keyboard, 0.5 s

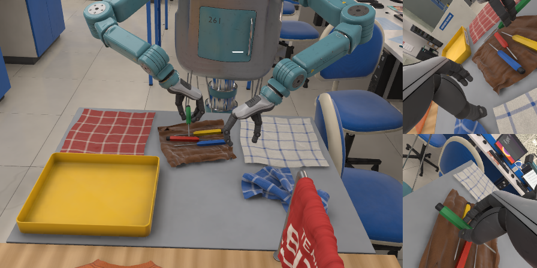R -10 621 1010, 0 100 0, 100 0 3, 14, tips 16 32 125, 22 61 125, 4 61 126. L 145 602 867, -2 99 -15, 97 6 25, 61, tips 15 -9 124, 21 -85 125, 4 -85 125. Base. Camera 685, 3 56 83, 100 -5 0

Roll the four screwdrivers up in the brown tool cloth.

R> a3 q13 x14
